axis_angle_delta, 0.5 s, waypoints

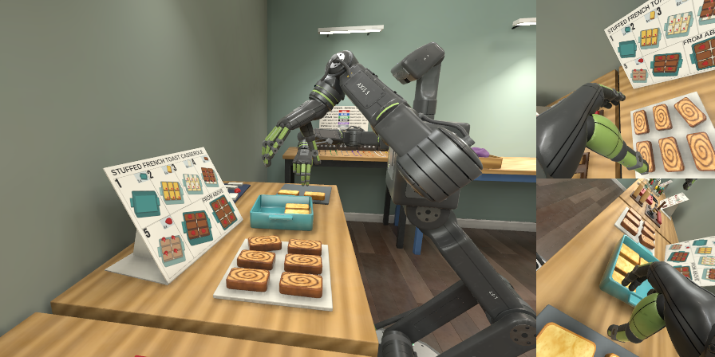R 406 -141 964, -1 12 -99, -9 99 12, 66, tips 15 6 125, 24 87 125, 7 87 125, -10 40 66, -22 39 60. L 352 370 1139, 1 0 -100, -91 -42 -1, 96, tips 15 12 123, 21 -106 124, 4 -106 125, -13 -107 122, -28 -104 102. Base. Camera 209 1006 1247, 29 -93 -23, -95 -30 0

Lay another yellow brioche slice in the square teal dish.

right position: -2.8 -7.7 -3.2; rotation: -0.98 -0.07 -0.17 6.4; index: 0.0 0.0 0.0; middle: 0.0 0.0 0.0; ring: 0.0 0.0 -0.1; little: 0.0 0.0 0.0
left position: 0.0 -0.1 0.0; rotation: 0.82 -0.56 0.13 0.1
